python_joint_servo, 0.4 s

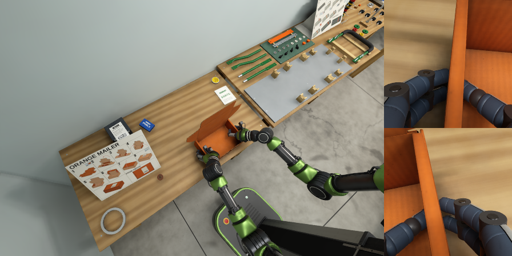R joints 2 -4 98 34 -52 77, 596 -223 853, 63 -25 -74, -30 -95 7, 5, tips 0 -24 143, 12 -2 145, -12 -1 146. L joints -14 7 86 39 -57 71, 630 41 852, 64 -2 -76, -11 -99 -6, 5, tips 0 17 143, 12 -5 146, -12 -5 146. Torso joints 677. Base. Camera 480 323 1885, 27 -31 -91, -69 -73 5
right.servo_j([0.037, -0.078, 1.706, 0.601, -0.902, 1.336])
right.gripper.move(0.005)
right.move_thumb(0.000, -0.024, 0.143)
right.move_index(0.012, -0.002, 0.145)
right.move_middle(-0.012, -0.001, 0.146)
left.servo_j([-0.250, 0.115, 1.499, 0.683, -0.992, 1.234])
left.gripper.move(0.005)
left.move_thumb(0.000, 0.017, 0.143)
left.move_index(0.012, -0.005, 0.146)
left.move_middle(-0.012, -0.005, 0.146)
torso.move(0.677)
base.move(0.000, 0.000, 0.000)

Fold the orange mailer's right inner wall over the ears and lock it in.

right.servo_j([0.008, -0.068, 1.698, 0.581, -0.884, 1.367])
right.gripper.move(0.020)
right.move_thumb(0.000, -0.032, 0.144)
right.move_index(0.012, 0.011, 0.145)
right.move_middle(-0.012, 0.012, 0.146)
left.servo_j([-0.262, 0.121, 1.496, 0.674, -0.988, 1.249])
left.gripper.move(0.020)
left.move_thumb(0.000, 0.026, 0.144)
left.move_index(0.012, -0.018, 0.146)
left.move_middle(-0.012, -0.018, 0.146)
